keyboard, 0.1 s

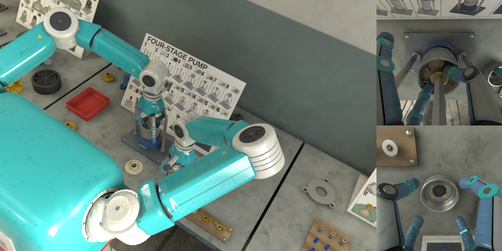R 92 948 667, -1 100 0, -21 0 98, 80, tips 0 -47 123, 47 0 123, 0 47 123, -47 0 123. L -17 886 808, 0 100 0, 98 0 20, 23, tips 0 18 124, 83 0 118, 0 -18 123, -83 0 118. Base. Camera 1004, 9 74 67, 99 -13 0

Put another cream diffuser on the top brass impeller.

R> d1 f6 x5 thumb 0 4 0 index -4 0 0 middle 0 -4 0 ring 4 0 0 L> d1 r1 z3 thumb 0 1 0 middle 0 -1 0
